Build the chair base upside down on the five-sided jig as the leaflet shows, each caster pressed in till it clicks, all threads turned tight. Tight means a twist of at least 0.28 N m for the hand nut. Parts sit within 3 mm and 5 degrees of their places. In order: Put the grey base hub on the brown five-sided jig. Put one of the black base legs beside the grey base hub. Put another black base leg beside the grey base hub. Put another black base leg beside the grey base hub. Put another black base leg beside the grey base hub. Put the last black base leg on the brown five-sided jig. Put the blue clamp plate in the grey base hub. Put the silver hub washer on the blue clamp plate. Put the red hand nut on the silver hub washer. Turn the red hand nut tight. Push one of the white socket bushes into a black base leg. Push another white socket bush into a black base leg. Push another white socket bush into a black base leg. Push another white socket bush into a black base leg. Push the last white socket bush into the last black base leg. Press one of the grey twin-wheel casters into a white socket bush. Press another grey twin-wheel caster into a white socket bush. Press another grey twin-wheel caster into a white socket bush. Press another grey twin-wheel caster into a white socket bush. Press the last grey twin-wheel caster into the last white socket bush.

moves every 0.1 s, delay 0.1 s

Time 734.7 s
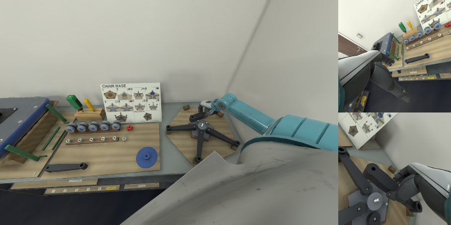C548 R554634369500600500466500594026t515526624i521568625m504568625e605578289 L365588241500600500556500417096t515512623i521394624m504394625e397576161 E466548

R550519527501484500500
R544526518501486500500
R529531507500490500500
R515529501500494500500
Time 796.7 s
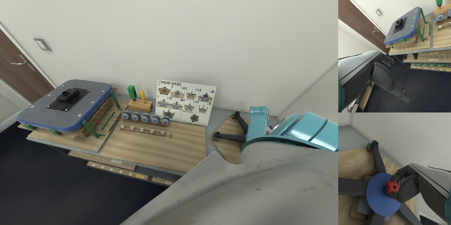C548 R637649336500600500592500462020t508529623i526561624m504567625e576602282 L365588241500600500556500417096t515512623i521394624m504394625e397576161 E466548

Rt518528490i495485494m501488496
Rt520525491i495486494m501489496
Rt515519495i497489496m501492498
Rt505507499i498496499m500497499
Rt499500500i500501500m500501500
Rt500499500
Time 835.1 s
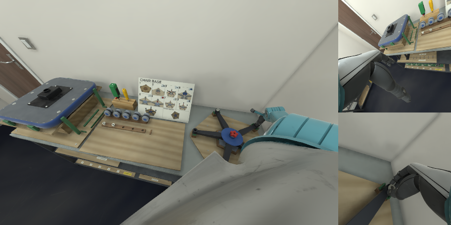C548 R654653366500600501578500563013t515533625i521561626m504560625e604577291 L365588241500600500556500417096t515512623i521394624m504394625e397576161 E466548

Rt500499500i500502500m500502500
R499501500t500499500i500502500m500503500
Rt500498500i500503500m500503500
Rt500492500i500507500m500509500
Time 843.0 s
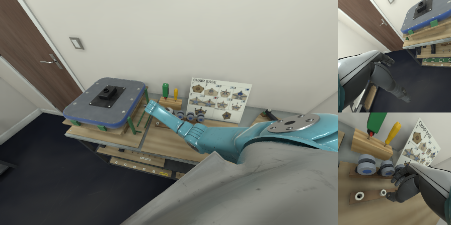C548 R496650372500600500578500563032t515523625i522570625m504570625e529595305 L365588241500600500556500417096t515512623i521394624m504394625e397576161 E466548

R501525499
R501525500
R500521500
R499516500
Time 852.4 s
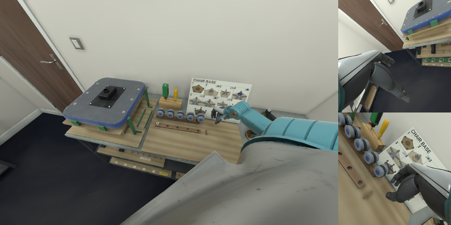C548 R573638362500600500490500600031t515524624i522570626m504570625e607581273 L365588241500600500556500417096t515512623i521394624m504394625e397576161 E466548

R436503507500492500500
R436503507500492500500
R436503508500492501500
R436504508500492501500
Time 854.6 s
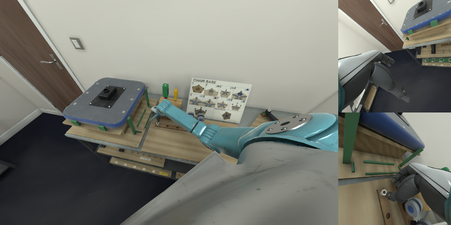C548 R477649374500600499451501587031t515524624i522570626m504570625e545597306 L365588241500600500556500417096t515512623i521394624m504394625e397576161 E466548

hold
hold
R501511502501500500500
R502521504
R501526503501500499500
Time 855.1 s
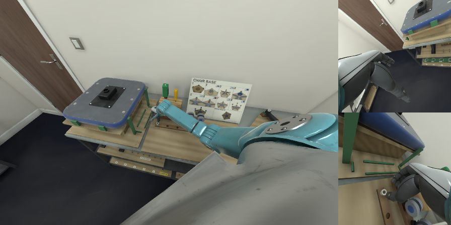C548 R478651374500600500452500587031t515524624i522570626m504570625e545597306 L365588241500600500556500417096t515512623i521394624m504394625e397576161 E466548

R500524501
R500521500
R500516500
R500509500
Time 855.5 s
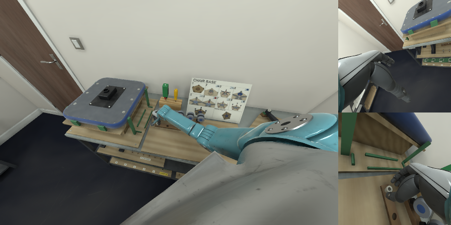C548 R478661375501600500452500587031t515524624i522570626m504570625e542598305 L365588241500600500556500417096t515512623i521394624m504394625e397576161 E466548

R500503500
hold
hold
Rt500506500i500494500m500495500
hold
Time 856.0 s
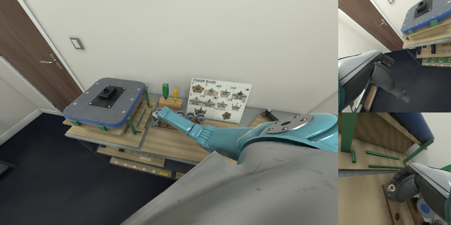C548 R478663375500600500452500587031t515524624i522570626m504570625e541597305 L365588241500600500556500417096t515512623i521394624m504394625e397576161 E466548

Ri500494500m500495500
Rt500504500i500494500m500495500
Rt500504500i500494500m500495500
Rt500504500i500494500m500495500
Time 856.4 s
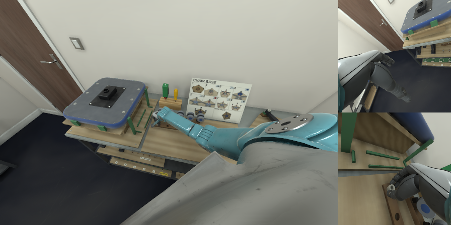C548 R478663375500600500452500587017t515530625i522562626m504563625e541598305 L365588241500600500556500417096t515512623i521394624m504394625e397576161 E466548

Rt500499500i499499500m500495500
Rt501504499i499496499m500499500
Rt501510497i499492497m500498499
Rt501516495i499489496m500498498
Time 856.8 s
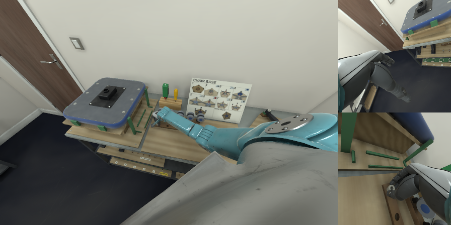C548 R478663375500600500452500587015t515530625i521561626m504560626e541597305 L365588241500600500556500417096t515512623i521394624m504394625e397576161 E466548

R500496500m500497498
R500487500i500489496m500496498
R507481497500502500500t502514496
R518481493500504500500
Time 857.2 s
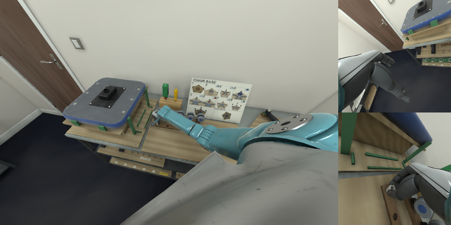C548 R478660375500600501452500588013t514532624i521560626m504560625e542598305 L365588241500600500556500417096t515512623i521394624m504394625e397576161 E466548

R533483486500507500500
R547485480500509500500t502516495i498489496m501495498
R557488475500511500500e553507474
R561491474500513500500e553503471
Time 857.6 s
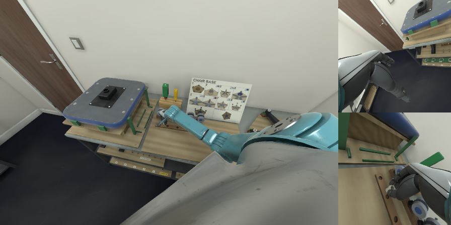C548 R491654369500600501460499592012t515532624i522559625m504560625e555601298 L365588241500600500556500417096t515512623i521394624m504394625e397576161 E466548

R561493473499513500500
R561494473499513500500
R562496474500513500500
R562496474500513499500
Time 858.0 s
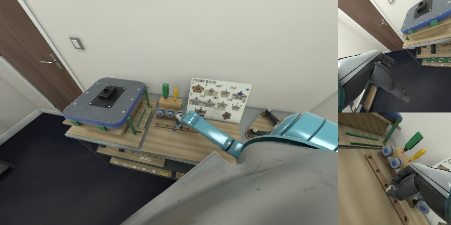C548 R519649357500600501480499598012t514532624i521559625m504560625e577601285 L365588241500600500556500417096t515512623i521394624m504394625e397576161 E466548

R562497474499513499500
R562497473499513500500
R562498473500513500500
R561498473500513499500
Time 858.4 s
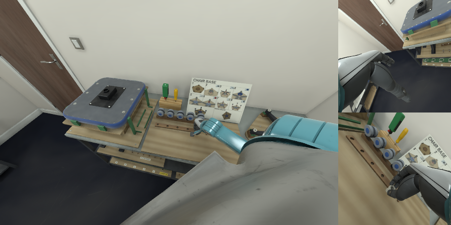C548 R546648345500600500499500600012t514532624i521559625m504560625e594594268 L365588241500600500556500417096t515512623i521394624m504394625e397576161 E466548

R561498474500513499500e524474460
R561498474500512499500
R561499474500512500500
R561499473500513500500
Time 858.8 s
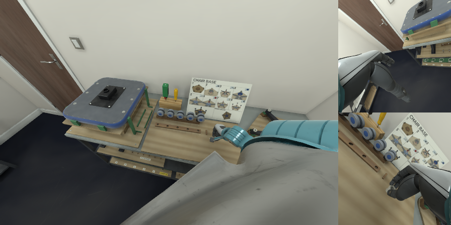C548 R572647334500600500517500599012t514532624i521559625m504560625e604583250 L365588241500600500556500417096t515512623i521394624m504394625e397576161 E466548

R562499473500513499500
R562499474499513499500e493486463
R562499474499513500500e481498463
R561500473500513500500e477503467
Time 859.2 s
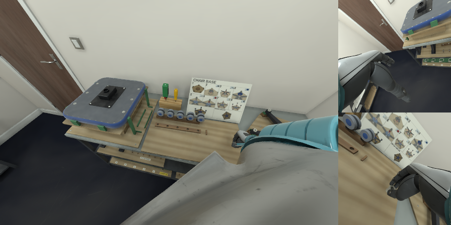C548 R598646323500600500535500594012t514532624i521559625m504560625e605573234 L365588241500600500556500417096t515512623i521394624m504394625e397576161 E466548

R561500473500513499500e487496477
R561500473500513499500e500487487
R561500474500512499500e507483493
R561500474500512500500e504490496
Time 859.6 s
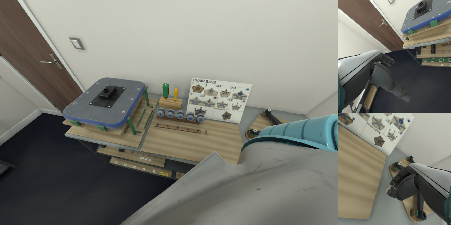C548 R624646311500600500552500585012t514532624i521559625m504560625e601571224 L365588241500600500556500417096t515512623i521394624m504394625e397576161 E466548

R561499474500513500500e502495498
R562499473500513499500e499504502
R561500474500513499500e498510506
R560501474500513500500e498515511
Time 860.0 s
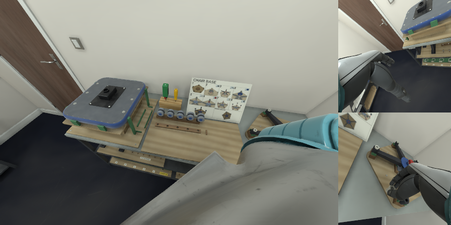C548 R650646300500600500567500574012t514532624i521559625m504560625e602568224 L365588241500600500556500417096t515512623i521394624m504394625e397576161 E466548

R552500477500511500500e498518515
R540500482499508499500e497518515
R525501489499505499500e498513512
R511501496e499507506
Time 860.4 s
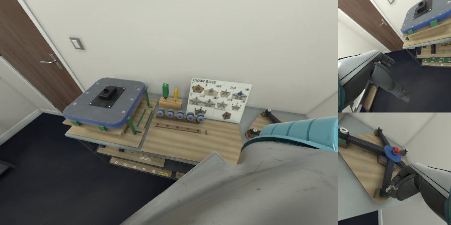C548 R669646292499600500576500565012t514532624i521559625m504560625e601574229 L364588241500600500556500417096t515512623i521394624m504394625e397576161 E466548

R503500500500501499500
hold
hold
R498503501
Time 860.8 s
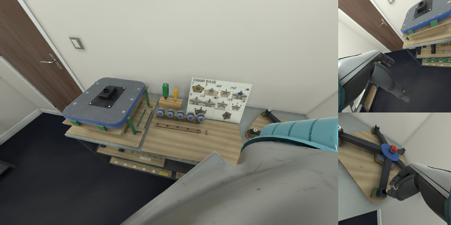C548 R672646290500600500578500563012t514532624i521559625m504560625e601576230 L365588241500600500556500417096t515512623i521394624m504394625e397576161 E466548

R497505501501500501500
R498506501
R499507500
R500510500
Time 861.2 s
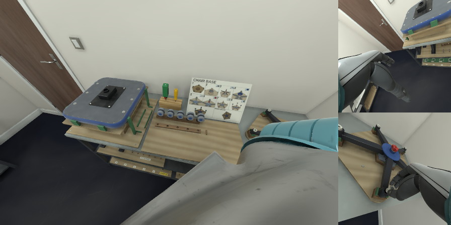C548 R671648291499600501578500563012t514532624i521559625m504560625e601577231 L365588241500600500556500417096t515512623i521394624m504394625e397576161 E466548

R500512500
R500511500
R500509500
R500506500
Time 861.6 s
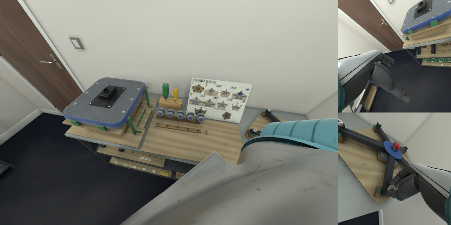C548 R671652291499600501578500563012t514532624i521559625m504560625e601578233 L365588241500600500556500417096t515512623i521394624m504394625e397576161 E466548

hold
hold
Rt502513497i500492498m500496499
Rt501504499i500497499m500499499
Rt500499500i500501500m500501500
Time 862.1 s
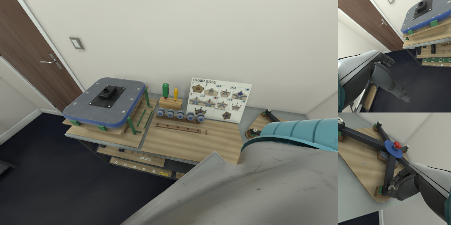C548 R671653291499600501578500563013t515532624i521559626m504560625e601579233 L365588241500600500556500417096t515512623i521394624m504394625e397576161 E466548

Rt500499500i499501500
Rt500499500i499502500m500502500
Rt500498500i500503500m500503500
Rt500495500i500507500m500507500
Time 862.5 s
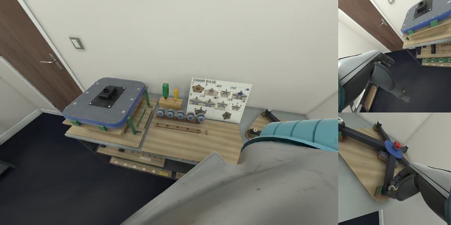C548 R671653291499600501578500563017t514530625i521562626m504562625e600579233 L365588241500600500556500417096t515512623i521394624m504394625e397576161 E466548

Rt500489499i500512499m500512500
Rt501485500i500516500m500515501
Rt501486500i500515500m500514500
hold
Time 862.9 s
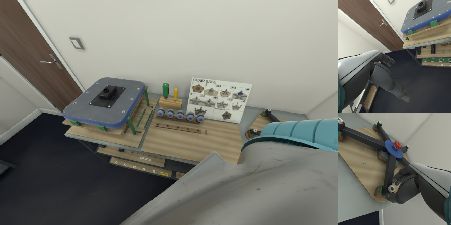C548 R671653291499600501578500563043t515518624i521576625m504576626e600579233 L365588241500600500556500417096t515512623i521394624m504394625e397576161 E466548

hold
hold
hold
R499499500
R496491502
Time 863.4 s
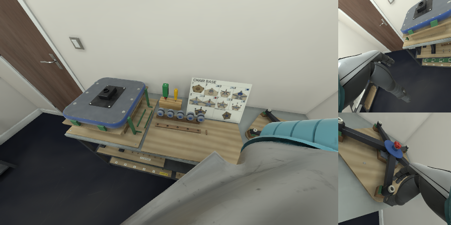C548 R671653291499600501578500563056t515511624i521582626m504582625e600579233 L365588241500600500556500417096t515512623i521394624m504394625e397576161 E466548

R491484505500499500500
R477482513500497500500
R462484522500495500500
R451487529500494500500
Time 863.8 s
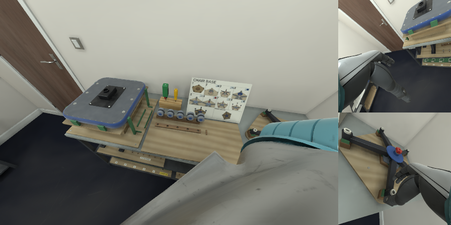C548 R664647295500600501576500565056t515511624i521582626m504582625e599578230 L365588241500600500556500417096t515512623i521394624m504394625e396576161 E466548

R446490532500494501500
R444492533500494501500
R444493533500493500500
R444495533500493500500
